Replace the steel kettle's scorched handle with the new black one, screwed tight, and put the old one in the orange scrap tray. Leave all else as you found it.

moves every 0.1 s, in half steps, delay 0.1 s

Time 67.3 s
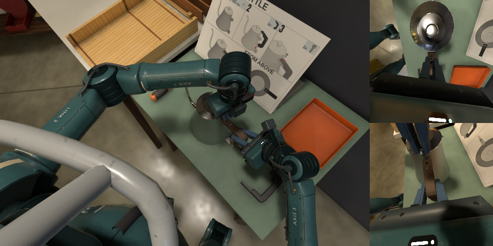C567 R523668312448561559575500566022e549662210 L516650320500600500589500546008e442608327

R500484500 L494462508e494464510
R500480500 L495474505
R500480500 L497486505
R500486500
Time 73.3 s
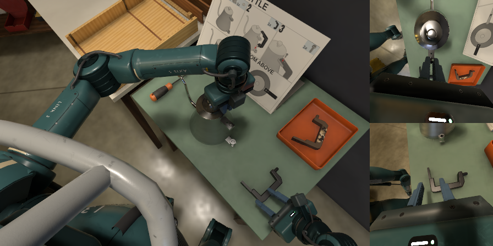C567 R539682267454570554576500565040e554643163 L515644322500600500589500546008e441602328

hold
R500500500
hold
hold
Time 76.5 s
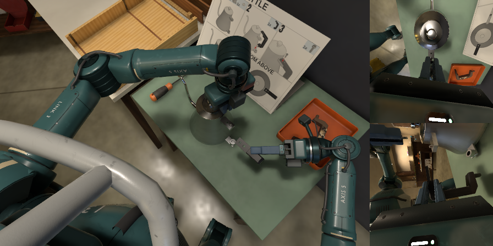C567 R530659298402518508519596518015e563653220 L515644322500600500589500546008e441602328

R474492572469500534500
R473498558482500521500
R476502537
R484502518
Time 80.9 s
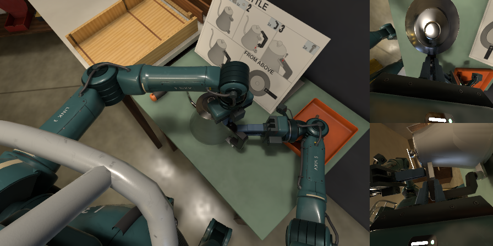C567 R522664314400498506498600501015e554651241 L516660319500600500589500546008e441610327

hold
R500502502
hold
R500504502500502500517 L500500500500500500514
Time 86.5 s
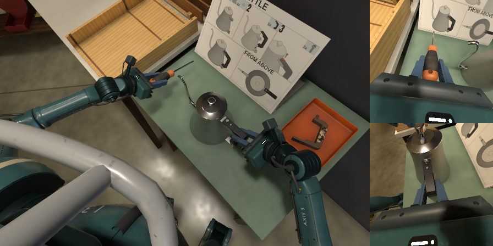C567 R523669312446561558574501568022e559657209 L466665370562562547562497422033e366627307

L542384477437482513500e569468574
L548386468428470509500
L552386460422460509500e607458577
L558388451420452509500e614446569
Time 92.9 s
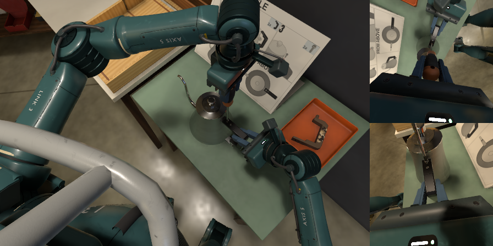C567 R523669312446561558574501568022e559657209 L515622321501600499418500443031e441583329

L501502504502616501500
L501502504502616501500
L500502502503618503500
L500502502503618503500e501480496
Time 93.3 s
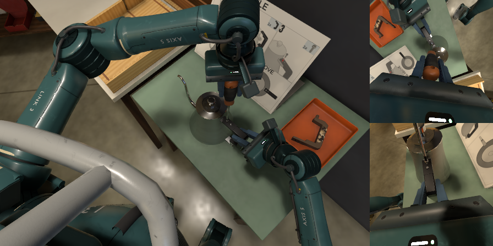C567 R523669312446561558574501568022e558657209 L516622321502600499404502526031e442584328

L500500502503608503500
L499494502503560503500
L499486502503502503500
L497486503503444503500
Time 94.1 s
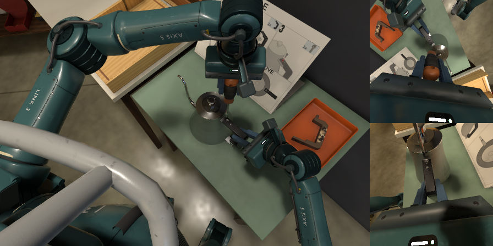C567 R523669312446561558574501568022e559657209 L515620321500600500400500503031e442580328

L497500497500382500500e492484500
L497500497500380500500
L500498498500380500500
L500498498500382500500
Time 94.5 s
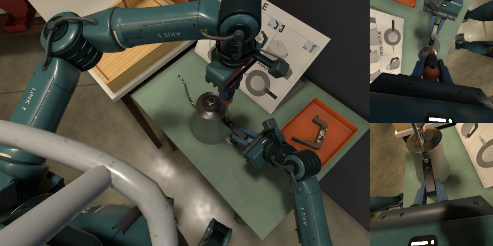C567 R523669312446561558574501568022e559657209 L515621321500600500435500424031e441577328

L500500498502382500500
L501500496502382500500
L501500496500380500500
L503498497500380500500
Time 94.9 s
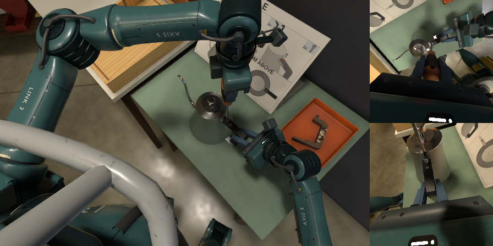C567 R523669312446561558574501568022e559657209 L515621320500600500529500404031e440574327

L504498499500382500500
L503500497500382500500
L503500497500382500500
L504498499500382500500
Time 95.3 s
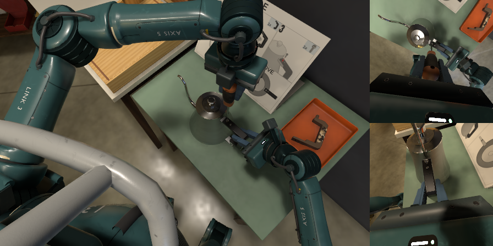C567 R523669312446561558574501568022e559657209 L516621320500600500592500462031e441572326

L502498501500382500500
L502498501500380500500
L502500501500382500500
L502500501500398500500
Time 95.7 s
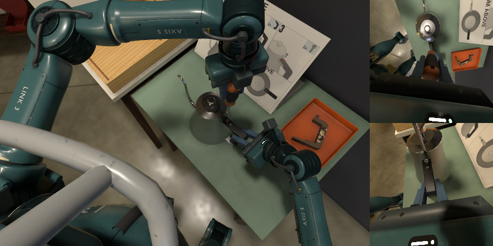C567 R523669312446561558574501568022e559657209 L516620320500600500588500547031e441569325

L502500501500418500500
L502498501500452500500
hold
L498500500500498500500
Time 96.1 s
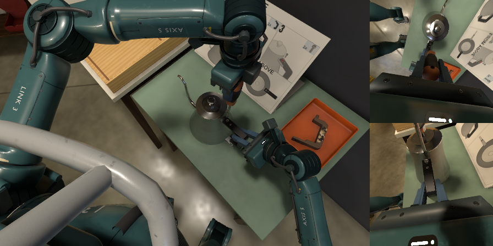C567 R523669312446561558574501568022e559657209 L517620320500600500563500577031e441568325

hold
L500500500
hold
hold
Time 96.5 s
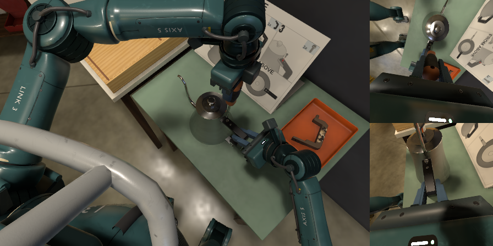C567 R523669312446561558574501568022e559657209 L516620320500600500563500577031e441568325

hold
L503502495
L504506491
L502512493
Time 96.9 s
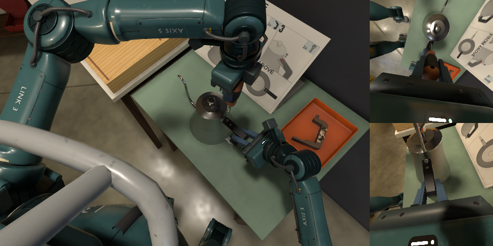C567 R523669312446561558574501568022e559657209 L517621319500600500563500577031e441568325

L501514498500508500500
L500510498500548500500
L500504498500590500500
L500504498500612500500
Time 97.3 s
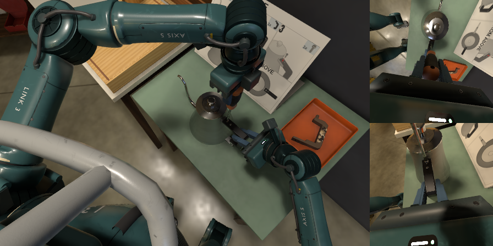C567 R523669312446561558574501567022e559657209 L517623319499600500586500551031e442570325

L498504499500618500500
L498504499500620498500
L498504499500618498500
L498504499500618498500
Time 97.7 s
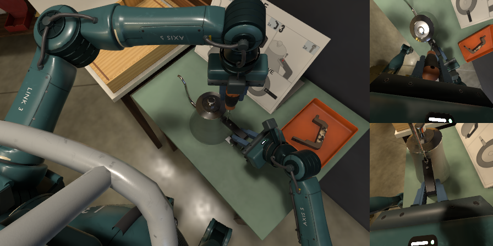C567 R523669312446561558574501567022e559657209 L516623318499600500594501467031e442573326

L498504499498618499500
L498504500498618499500
L498504500498618499500
L498504500498618499500
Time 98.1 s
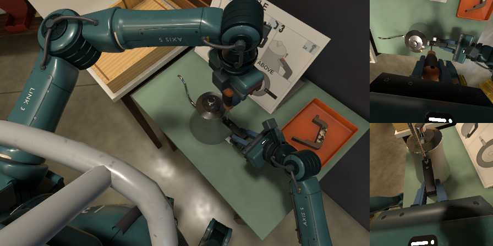C567 R523669312446561558574501567022e559657209 L515623319500600501535501406031e441576327

L498504500498618500500
L500504500498618500500
L500504502496618501500
L500504502496618501500
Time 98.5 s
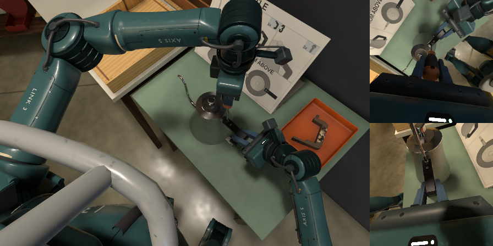C567 R523669312446561558574501568022e559657209 L515623320500600501451501413031e441578328

L500504502498620500500
L500506500498618500500
L502506500497618503500
L502506500497620503500
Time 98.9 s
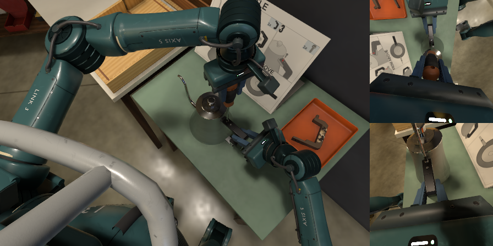C567 R523669312446561558574501568022e559657209 L516623320501600501402501482031e441580328

L502506500499620502500
L502506500499618502500
L502504500499608502500
L500496498499562502500
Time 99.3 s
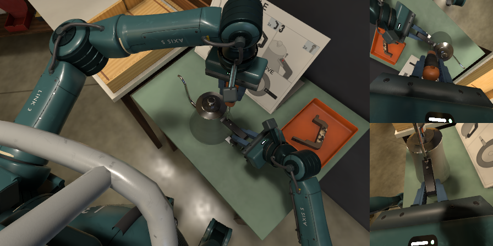C567 R523669312446561558574501568022e559657209 L516623320501600501422500562031e442581328

L498490499499504502500
L496488499499446502500
L498492499500404502500e500486498
L498498500500386500500e492482500
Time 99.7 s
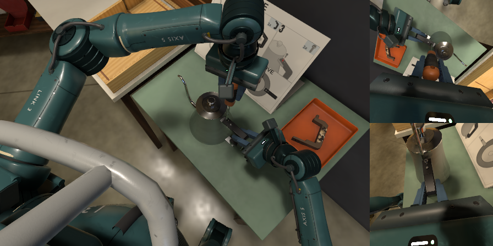C567 R523669312446561558574501568022e559657209 L516621320499600500406499535031e442580328

L498500499500382500500
L496500499500380500500
L497498497502382500500
L499498496502382500500
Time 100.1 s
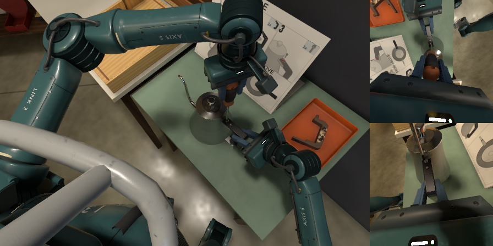C567 R523669312446561558574501568022e558657209 L515621320500600500413500450031e441577328

L499500496500380500500
L501500496500382500500
L501500496500382500500
L501498496500380500500
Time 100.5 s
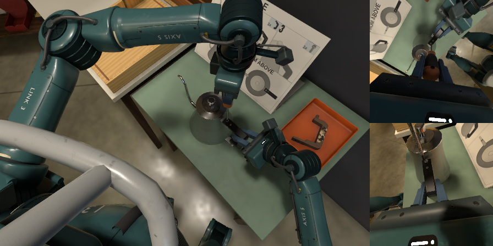C567 R523669312446561558574501568022e558657209 L515621319500600500473500404031e441576327

L501498498500380500500
L504498499500382500500
L504500499500382500500
L504500499500382500500
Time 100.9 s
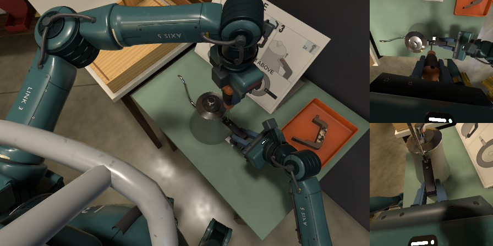C567 R523669312446561558574501568022e558657209 L516621318500600500567500426031e441573327

L504500499502382500500
L504500499500382500500
L504498499500382500500
L503498503500380500500
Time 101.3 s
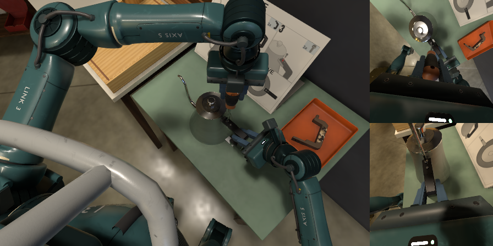C567 R523669312446561558574501568022e558657209 L517621318500600500600500505031e441570326

L503498503500382500500
L503500503500398500500
L502498501500418500500
L500500500500452500500
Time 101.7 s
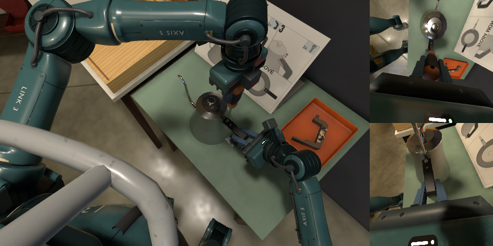C567 R523669312446561558574501568022e558657209 L517621319500600500569500573031e442567325

hold
hold
hold
hold
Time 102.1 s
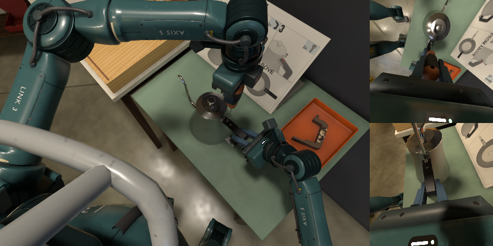C567 R523669312446561558574501568022e558657209 L517621319500600500563500577031e442567324

L498500500
L498504499
L498510499
L498512500500508500500
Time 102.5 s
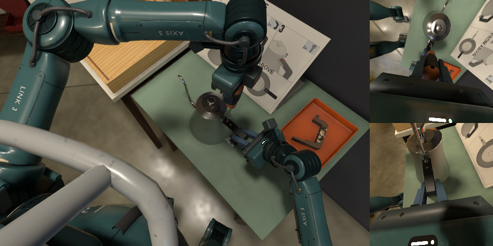C567 R523669312446561558574501568022e558657209 L517622319500600501564500577031e441567325

L500508498498548500500
L500504498500592500500
L497504497500612500500
L498504499500616500500
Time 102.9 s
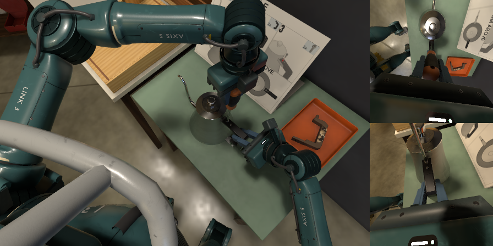C567 R523669312446561558574501567022e558657209 L516623318500600500595500532031e441570326

L498504499500618500500
L498504499500618500500
L498504499500618500500
L498504500498618500500
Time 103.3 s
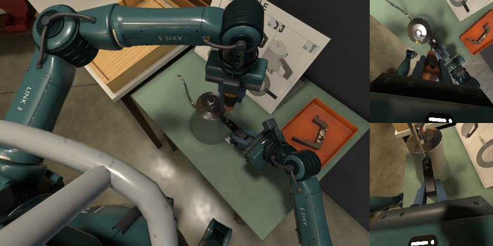C567 R523669312446561558574501568022e558657209 L516623318500600501585501448031e441573327

L498504500498618500500
L498504500498620500500
L498504500498618500500
L498504500498618500500
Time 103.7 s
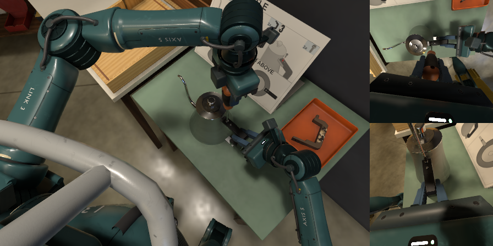C567 R523669312446561558574501568022e558657209 L515623319500600501525501403031e441575327

L500504500498618500500
L500504500498618500500
L500504500496618501500
L500504500496620501500
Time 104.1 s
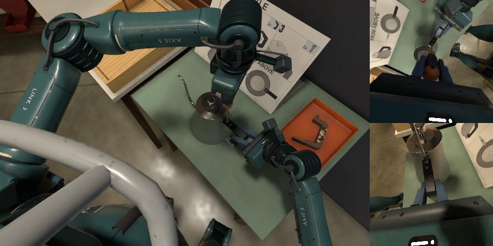C567 R523669312446561558574501568022e559657209 L515623320500600501433501426031e441578328

L502504500496618501500
L502504500497618503500
L501506498499618502500
L501506498499618502500
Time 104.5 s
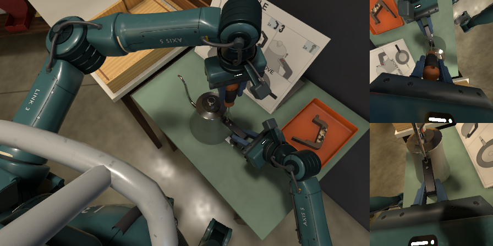C567 R523669312446561558574501568022e559657209 L516623320501600501400501493031e441580328

L501506498499618502500
L501504498497608503500
L499496496499562502500
L499490496499506502500
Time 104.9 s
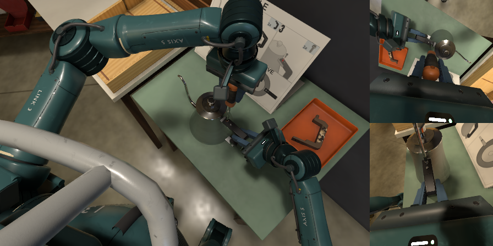C567 R523669312446561558574501568022e559657209 L516623320501600501426500567031e442581328

L497488497499446502500e503486497
L498494499499402502500e500486498
L498498500500386500500
L498498500500382500500
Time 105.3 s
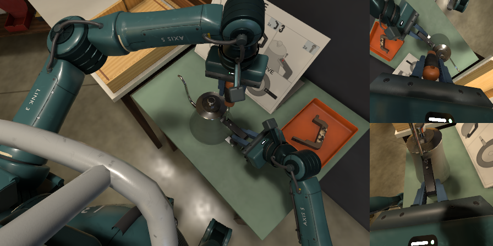C567 R523669312446561558574501568022e558657209 L516621320500600500401500514031e442579328

L498498499500382500500
L498500499500382500500
L498500499502382500500
L499500496502382500500
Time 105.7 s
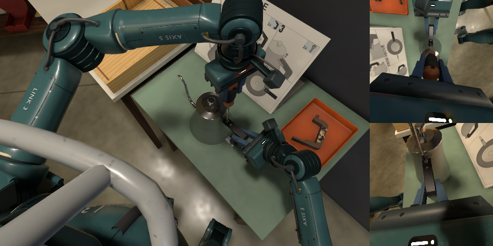C567 R523669312446561558574501568022e558657209 L515621319500600500420500440031e441578328

L499500496500382500500
L500498498500380500500e497482497
L501498498500380500500
L501498498500380500500
